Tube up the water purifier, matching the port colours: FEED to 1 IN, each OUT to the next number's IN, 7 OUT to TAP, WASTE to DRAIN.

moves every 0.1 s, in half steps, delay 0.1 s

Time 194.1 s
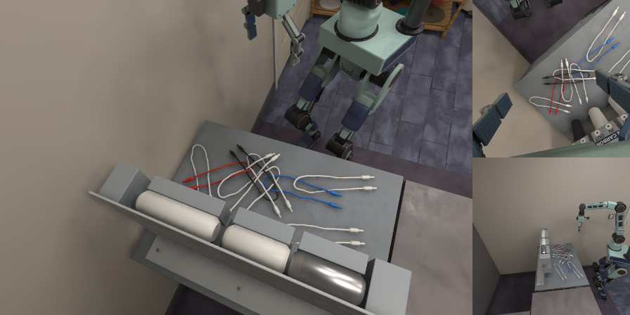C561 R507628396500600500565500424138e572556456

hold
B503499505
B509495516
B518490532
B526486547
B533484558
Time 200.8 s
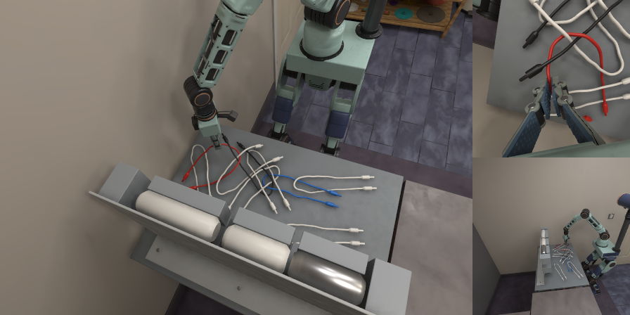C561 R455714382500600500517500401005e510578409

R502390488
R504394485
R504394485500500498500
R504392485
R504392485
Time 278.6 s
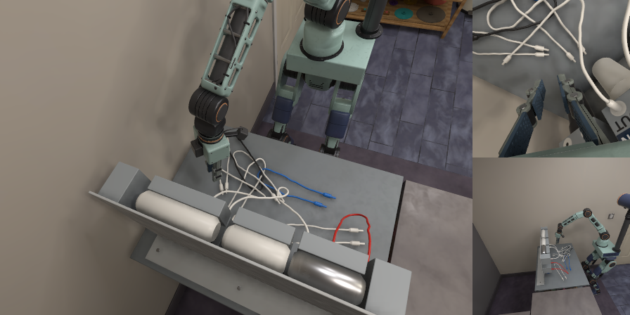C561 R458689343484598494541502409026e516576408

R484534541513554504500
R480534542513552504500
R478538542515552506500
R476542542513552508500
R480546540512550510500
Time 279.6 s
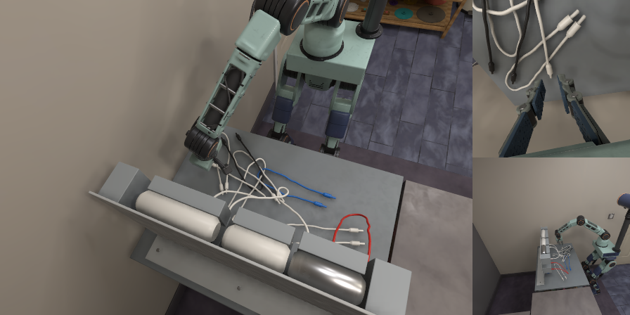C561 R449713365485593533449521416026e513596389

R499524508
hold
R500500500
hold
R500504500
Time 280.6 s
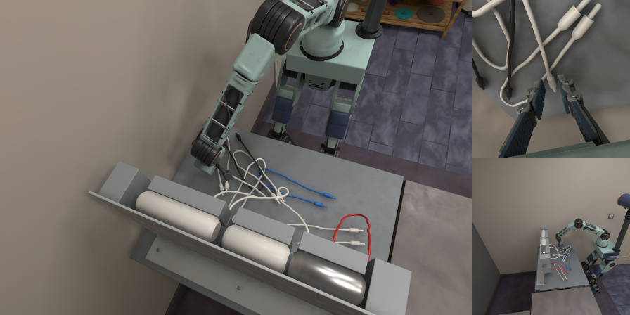C561 R448727370486593534445521420026e510603385

R499514504
R500506502
hold
hold
R500506502502500500474
hold
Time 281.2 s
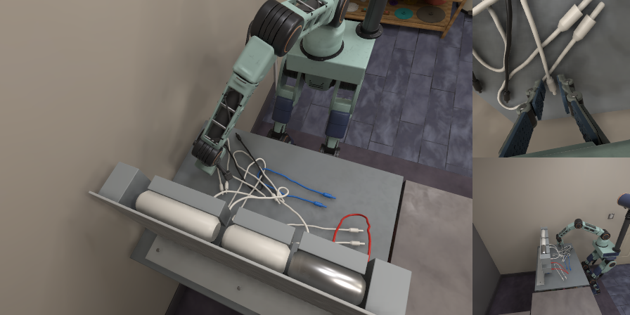C561 R448730370485593534445520419026e510604385

hold
hold
R500502502500500500500
hold
hold
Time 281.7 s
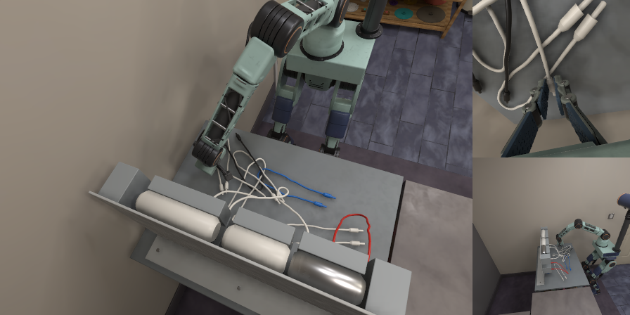C561 R448730370485593534445521419013e510605385

hold
R501476494
R505448483500498500500
R519424467498492498500
R534416456497482494500
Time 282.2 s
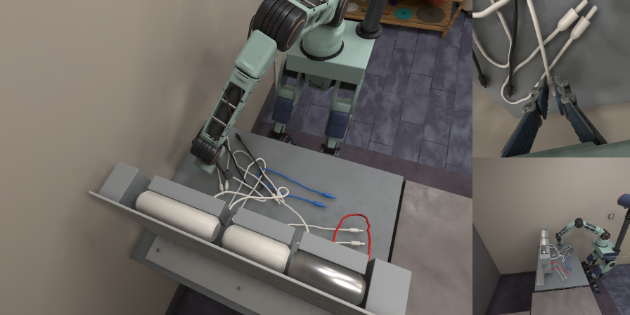C561 R449723368485593533446520419013e511602386

R545424452495470491500
R549438452492460487500
R549450454490454487500
R551456454488450488500
R552460455488450490500
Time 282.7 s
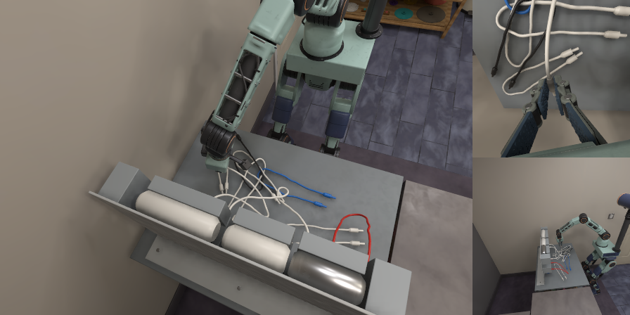C561 R460706356484596523474518405013e519587393

R550464458489452492500
R550466458487450494500
R550466458487450496500
R550466458488450498500
R550466458488448500500
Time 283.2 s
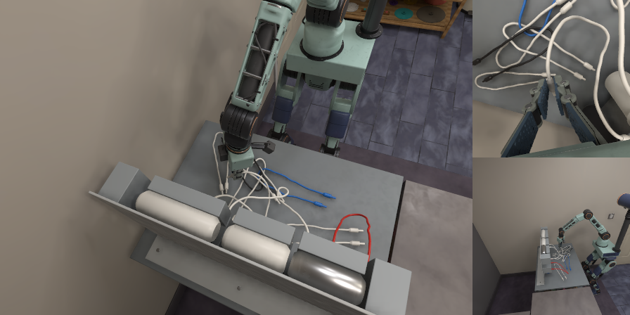C561 R476695343484599501527506404013e524576402

R548466458486448502500
R550464458486450502500
R552464457488450504500
R552464455489452508500
R553464451487452510500e508486523
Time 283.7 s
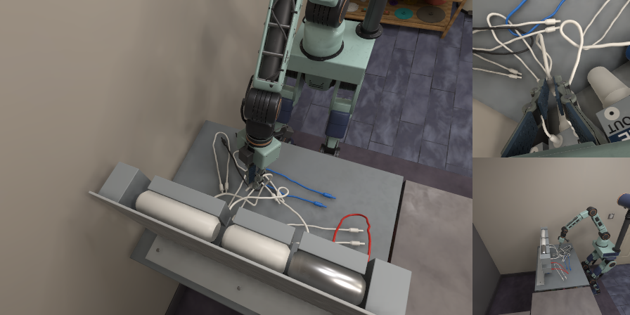C561 R488686332484597484566498425013e528568411

R556464447487454510500
R557468436489458510500
R557474424491464509500
R538496419495478505500
R518516420
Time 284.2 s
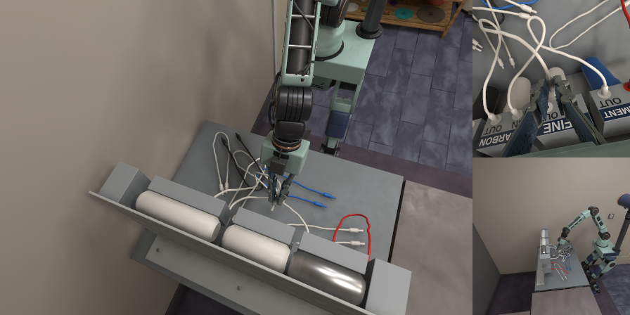C561 R505677314485593467591500460013e531567412

R498528436
R490528459
R491516483
hold
R500500500
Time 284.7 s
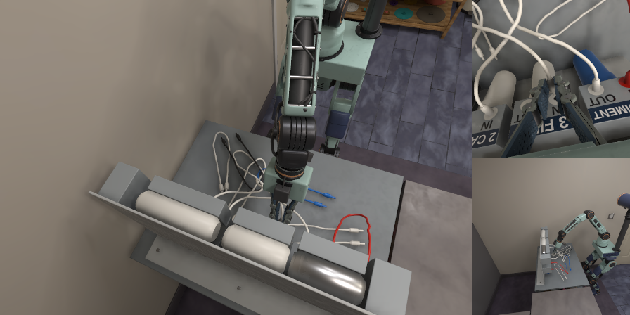C561 R504682301486593466592500461013e528575401

hold
hold
hold
hold
R495500495
R492502487
